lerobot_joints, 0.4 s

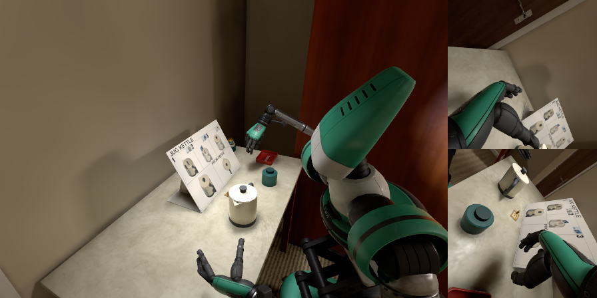R joints -43 57 87 109 111 -89 -65, 343 -529 126, 16 -13 -98, 62 78 -1, 52, tips 15 14 124, 24 81 125, 6 80 125, -10 41 66, -21 39 59. L joints 10 26 12 133 81 -50 70, 504 140 174, 16 -98 13, -96 -12 27, 96, tips 15 12 123, 21 -106 124, 4 -106 125, -13 -107 122, -28 -104 102. Torso joints 115. Base. Camera 480 569 705, 2 -89 -46, -100 -1 -2
{"right_j1.pos": -43.5, "right_j2.pos": 56.6, "right_j3.pos": 87.1, "right_j4.pos": 108.6, "right_j5.pos": 110.6, "right_j6.pos": -89.1, "right_j7.pos": -65.3, "right_grip.pos": 54, "right_thumb_x.pos": 15.0, "right_thumb_y.pos": 14.1, "right_thumb_z.pos": 124.4, "right_index_x.pos": 23.6, "right_index_y.pos": 81.1, "right_index_z.pos": 125.5, "right_middle_x.pos": 6.1, "right_middle_y.pos": 80.3, "right_middle_z.pos": 125.3, "right_ring_x.pos": -9.9, "right_ring_y.pos": 40.5, "right_ring_z.pos": 66.1, "right_little_x.pos": -21.3, "right_little_y.pos": 39.0, "right_little_z.pos": 59.1, "left_j1.pos": 10.0, "left_j2.pos": 26.2, "left_j3.pos": 12.4, "left_j4.pos": 133.1, "left_j5.pos": 81.0, "left_j6.pos": -50.0, "left_j7.pos": 70.2, "left_grip.pos": 100, "left_thumb_x.pos": 15.1, "left_thumb_y.pos": 12.0, "left_thumb_z.pos": 123.1, "left_index_x.pos": 21.1, "left_index_y.pos": -105.6, "left_index_z.pos": 124.2, "left_middle_x.pos": 4.0, "left_middle_y.pos": -106.2, "left_middle_z.pos": 125.3, "left_ring_x.pos": -12.6, "left_ring_y.pos": -106.9, "left_ring_z.pos": 121.5, "left_little_x.pos": -28.1, "left_little_y.pos": -104.4, "left_little_z.pos": 102.2, "t1.pos": 114.8, "forward.pos": 0.0, "left.pos": 0.0, "turn_left.pos": 0.0}

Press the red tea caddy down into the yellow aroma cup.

{"right_j1.pos": -44.8, "right_j2.pos": 49.3, "right_j3.pos": 87.4, "right_j4.pos": 125.5, "right_j5.pos": 117.8, "right_j6.pos": -94.1, "right_j7.pos": -59.4, "right_grip.pos": 56, "right_thumb_x.pos": 15.0, "right_thumb_y.pos": 12.5, "right_thumb_z.pos": 124.4, "right_index_x.pos": 23.6, "right_index_y.pos": 80.8, "right_index_z.pos": 125.5, "right_middle_x.pos": 6.1, "right_middle_y.pos": 81.7, "right_middle_z.pos": 125.3, "right_ring_x.pos": -9.9, "right_ring_y.pos": 40.1, "right_ring_z.pos": 67.0, "right_little_x.pos": -21.4, "right_little_y.pos": 39.0, "right_little_z.pos": 60.1, "left_j1.pos": 9.9, "left_j2.pos": 26.1, "left_j3.pos": 12.4, "left_j4.pos": 133.1, "left_j5.pos": 81.0, "left_j6.pos": -50.0, "left_j7.pos": 70.2, "left_grip.pos": 100, "left_thumb_x.pos": 15.0, "left_thumb_y.pos": 12.0, "left_thumb_z.pos": 123.1, "left_index_x.pos": 21.1, "left_index_y.pos": -105.6, "left_index_z.pos": 124.2, "left_middle_x.pos": 4.0, "left_middle_y.pos": -106.2, "left_middle_z.pos": 125.3, "left_ring_x.pos": -12.6, "left_ring_y.pos": -106.9, "left_ring_z.pos": 121.5, "left_little_x.pos": -28.1, "left_little_y.pos": -104.4, "left_little_z.pos": 102.2, "t1.pos": 114.6, "forward.pos": -0.1, "left.pos": 0.0, "turn_left.pos": 0.0}
